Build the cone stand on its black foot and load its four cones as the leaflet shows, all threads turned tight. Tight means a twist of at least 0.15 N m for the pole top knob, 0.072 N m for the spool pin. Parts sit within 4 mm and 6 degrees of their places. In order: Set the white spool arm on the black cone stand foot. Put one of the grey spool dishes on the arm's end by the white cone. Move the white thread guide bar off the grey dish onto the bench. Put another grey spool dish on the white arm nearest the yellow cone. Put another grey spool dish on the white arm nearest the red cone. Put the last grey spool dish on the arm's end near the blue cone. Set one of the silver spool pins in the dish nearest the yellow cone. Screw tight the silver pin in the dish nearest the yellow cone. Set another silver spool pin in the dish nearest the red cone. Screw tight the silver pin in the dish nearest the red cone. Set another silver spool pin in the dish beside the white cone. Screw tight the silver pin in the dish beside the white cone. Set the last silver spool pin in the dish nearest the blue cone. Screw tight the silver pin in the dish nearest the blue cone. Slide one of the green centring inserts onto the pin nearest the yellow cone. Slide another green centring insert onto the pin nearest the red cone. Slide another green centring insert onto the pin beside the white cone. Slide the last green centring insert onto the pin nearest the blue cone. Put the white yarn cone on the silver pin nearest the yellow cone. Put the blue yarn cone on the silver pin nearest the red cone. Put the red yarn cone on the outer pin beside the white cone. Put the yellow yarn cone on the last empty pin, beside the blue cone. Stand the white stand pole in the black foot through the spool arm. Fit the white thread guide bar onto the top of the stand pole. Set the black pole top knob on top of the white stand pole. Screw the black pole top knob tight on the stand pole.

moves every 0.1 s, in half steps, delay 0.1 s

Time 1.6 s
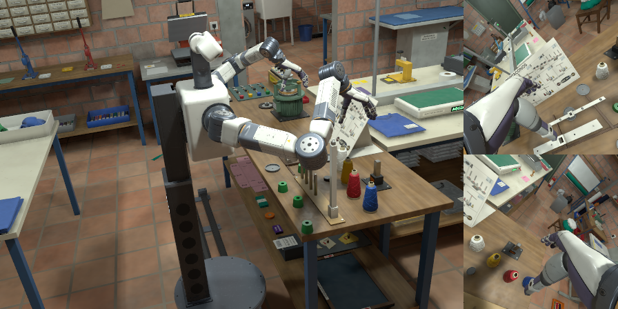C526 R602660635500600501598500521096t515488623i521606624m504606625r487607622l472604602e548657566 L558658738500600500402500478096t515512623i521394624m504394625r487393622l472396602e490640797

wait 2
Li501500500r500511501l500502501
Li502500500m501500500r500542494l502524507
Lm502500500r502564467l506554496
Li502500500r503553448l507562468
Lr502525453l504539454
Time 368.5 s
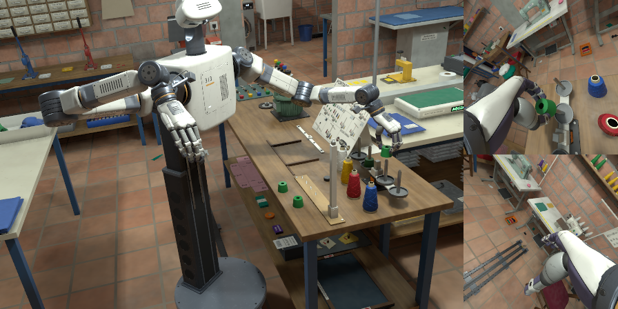C526 R457624523500600500558500419096t515488623i521606624m504606625r487607622l472604602e362597554 L632693631500600500432500574030t515478624i524433626m506432625r490457556l478458551e565659712

L500500500
hold
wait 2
L502514498
L502528498502500500500
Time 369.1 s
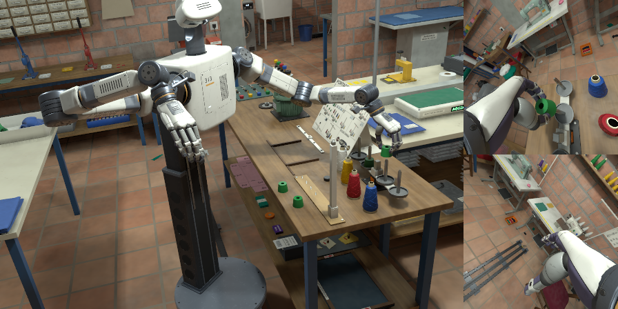C526 R457624523500600500558500419096t515488623i521606624m504606625r487607622l472604602e362597554 L632693631501600500432501574030t515478624i524433626m506432625r490457556l478458551e565659712

L502538498
L502538498
L500546500
L500556500
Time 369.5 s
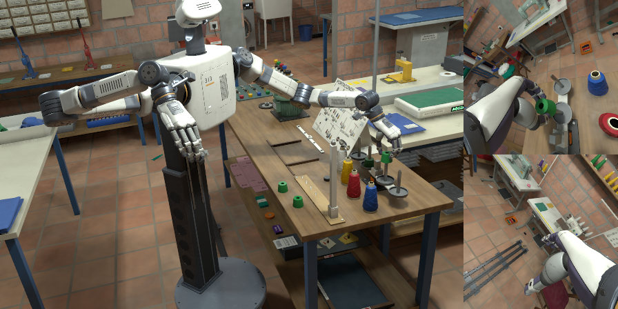C526 R457624523500600500558500419096t515488623i521606624m504606625r487607622l472604602e362597554 L633701631501600501432500574030t515478624i524433626m506432625r490457556l478458551e563661711

L500566500
L500570500
L500568500
L500562500
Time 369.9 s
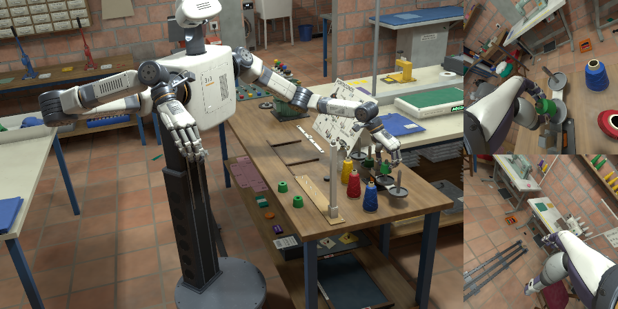C526 R457624523500600500558500419096t515488623i521606624m504606625r487607622l472604602e362597554 L633714631501600501432500574030t515478624i524433626m506432625r490457556l478458551e561665709

L500548500
L500536502
L504518501
L506508501
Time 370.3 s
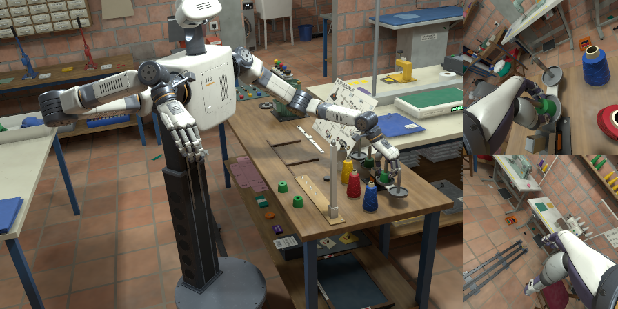C526 R457624523500600500558500419096t515488623i521606624m504606625r487607622l472604602e362597554 L633722631501600501432500574030t515478624i524433626m506432625r490457556l478458551e559667707

hold
hold
hold
Lt500488498i499506499m500505499
L502500500t500496499i500502499m500502499
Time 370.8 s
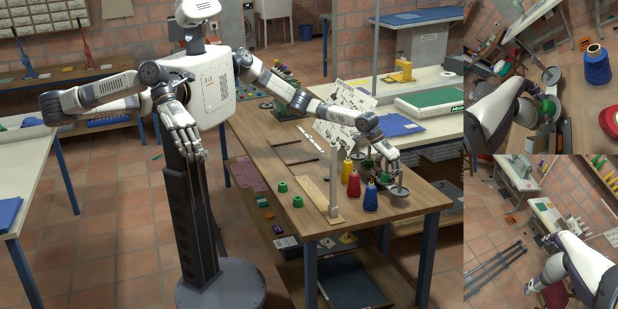C526 R457624523500600500558500419096t515488623i521606624m504606625r487607622l472604602e362597554 L633722631501600501432500574031t515479624i524433626m506432626r490457556l478458551e560667707

Lt500501500i500499500m500499500
L500496500t500503500i500497500m500497500
L500476500t500505500i500495500m500495500
L500454500t500509500i500488500m500488500r500502504l500501504
L500428500t500505500i500490500m500491500r500501504l500501503
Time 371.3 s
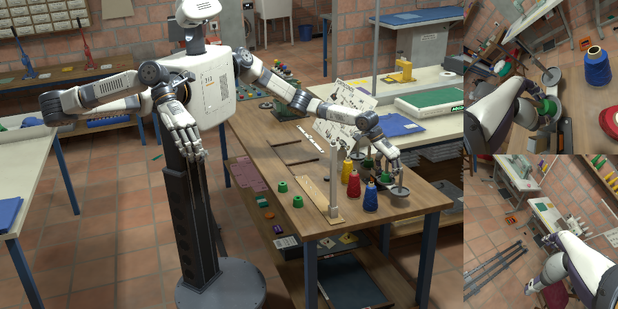C526 R457624523500600500558500419096t515488623i521606624m504606625r487607622l472604602e362597554 L634718631501600501432500574042t515484624i524427626m506426626r490457556l478459551e560666708

L496416499t500502500i500494500r500502507l501502506
L480416493500506502500l500500503
L457432486500514502500r500500504l500500503
L427460477500524502500r500500502l500500502e499492529
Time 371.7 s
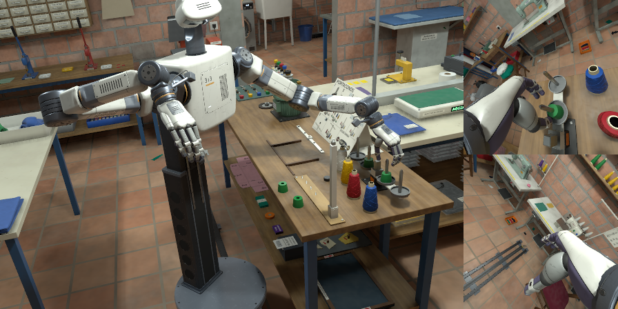C526 R457624523500600500558500419096t515488623i521606624m504606625r487607622l472604602e362597554 L631704630501600501434500575050t515486624i524420626m506420626r490459563l478460556e562663710

L405484471500532500500r500500502
L390498468500536500500
L388500468498538502500r500500502l500500501
L388502476500538502500
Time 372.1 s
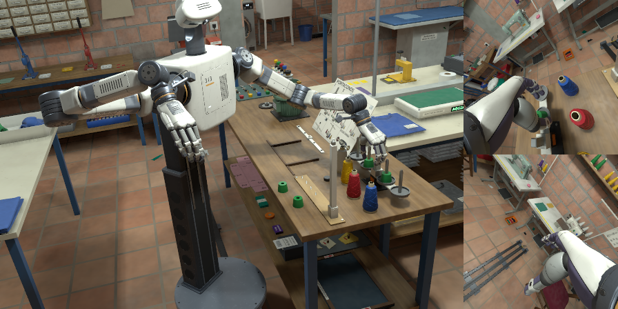C526 R457624523500600500558500419096t515488623i521606624m504606625r487607622l472604602e362597554 L610700624501600501454500589050t515486624i524420626m506420626r490459565l478460558e560663717

L388502487500540502500
L388502499500540502500
L390500510498540502500l501501501
L390500519500540502500
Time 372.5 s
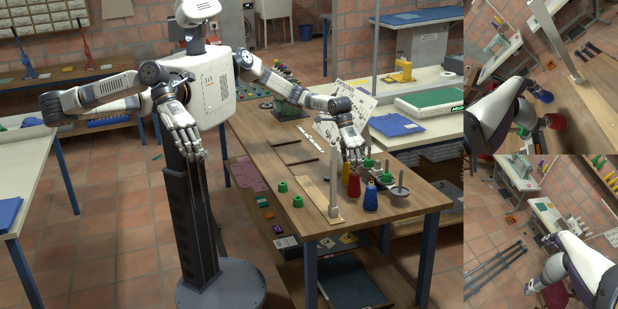C526 R457624523500600500558500419096t515488623i521606624m504606625r487607622l472604602e362597554 L588700623501600501479500598050t515486624i524420626m506420626r490459566l478460559e557664723

L390500523500540502500
L393504524500540502500
L393508526500540502500
L398520533500540502500
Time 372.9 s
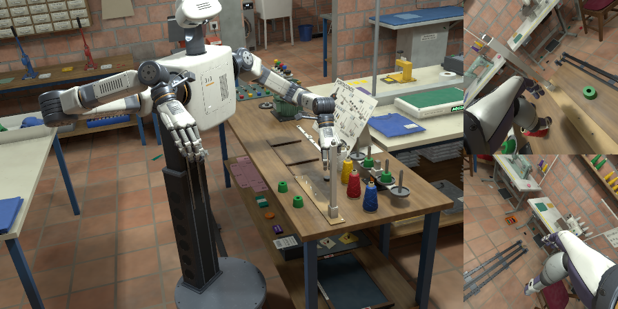C526 R457624523500600500558500419096t515488623i521606624m504606625r487607622l472604602e362597554 L567701628501600500506499600050t515486624i524420626m506420626r490459566l479461560e554662731

L402532543500538502500
L412548553500534502500
L421558558498532500500
L428566560500530500500
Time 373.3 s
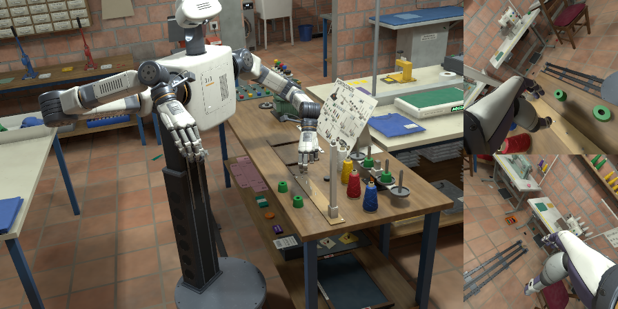C526 R457624523500600500558500419096t515488623i521606624m504606625r487607622l472604602e362597554 L549709637501600500530500595050t515486624i524420626m506420626r490459566l479461560e550660740

L432568560500530502500
L435564557500528502500
L441558554500524502500
L451546544500520500500
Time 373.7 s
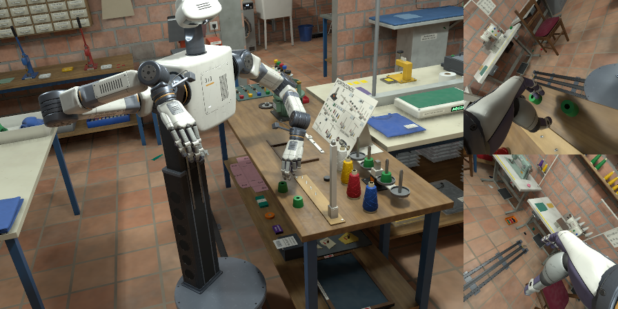C526 R457624523500600500558500419096t515488623i521606624m504606625r487607622l472604602e362597554 L536722648500600500548500588050t515486624i524420626m506420626r490459566l479461560e545656748

L465534531500514500500
L481520516500508500500
hold
hold
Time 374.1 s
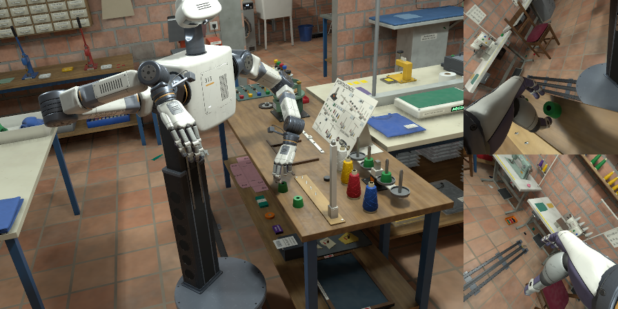C526 R457624523500600500558500419096t515488623i521606624m504606625r487607622l472604602e362597554 L531727652500600500553500585050t515486624i524420626m506420626r490459566l479461560e544656750

hold
hold
L500518502
L502536502
L500546502
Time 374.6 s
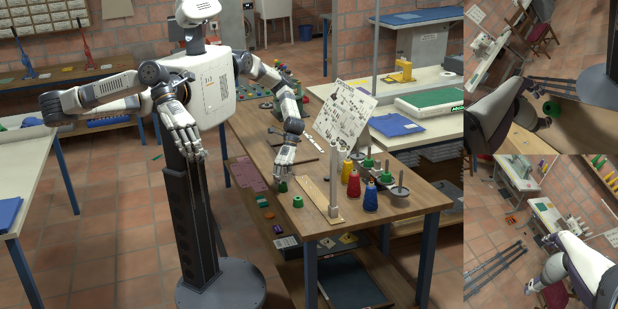C526 R457624523500600500558500419096t515488623i521606624m504606625r487607622l472604602e362597554 L531730653500600500553500585050t515486624i524420626m506420626r490459566l479461560e543657749

L502540500
L500526500500502500500
hold
hold
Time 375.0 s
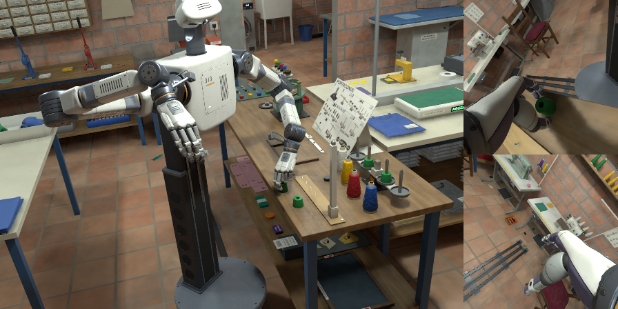C526 R457624523500600500558500419096t515488623i521606624m504606625r487607622l472604602e362597554 L531735653500600500554500584050t515486624i524420626m506420626r490459566l479461560e542660748

hold
Lt500495500i500505500m500506500
hold
Lt500495500i500506500m500506500
Lt500496500i500506500m500506500
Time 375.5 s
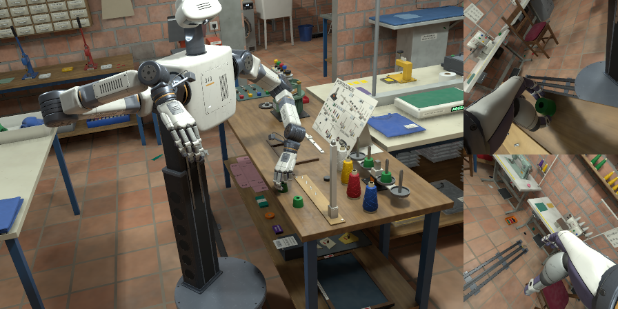C526 R457624523500600500558500419096t515488623i521606624m504606625r487607622l472604602e362597554 L531735653500600500554500584041t515482625i524425626m506426626r490459566l479461560e542660748

Lt500496500i500506500m500506500
Lt500496500i500506500m500506500
Lt500495500i500506500m500506500
Lt500500499i500506500m500501499
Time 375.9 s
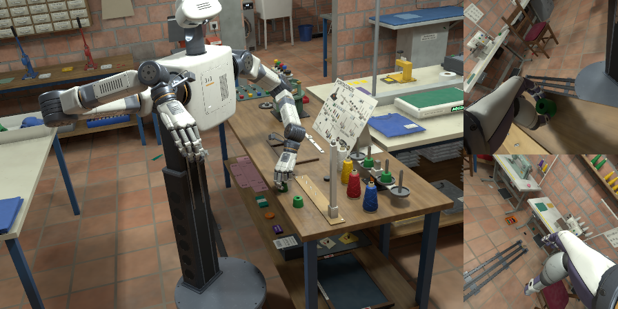C526 R457624523500600500558500419096t515488623i521606624m504606625r487607622l472604602e362597554 L531735653500600500554500584032t515479625i524432626m506432626r490459566l479461560e542660748

Lt500496499i499502499m500503498
Lt501490498i499503499m500505498r500500498l500500498
Lt501484497i499504498m500506498r500500497
Lt501487498m500505499l501500497
